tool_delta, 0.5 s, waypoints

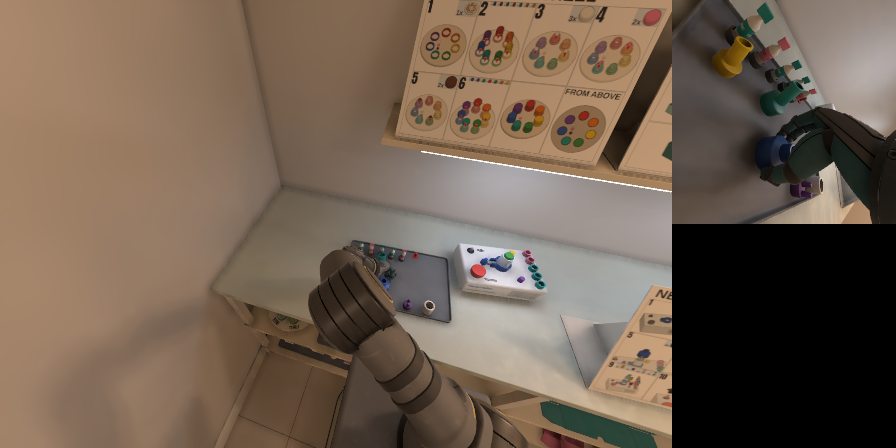R 150 710 376, 23 94 -25, 73 0 68, 40, tips 13 10 105, 20 62 105, 5 62 106. Base. Head 17 49. Camera 734, 0 75 66, 100 0 0

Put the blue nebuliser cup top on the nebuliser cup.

R491502478500500500482t502527494i499488497m499488496 B500500500
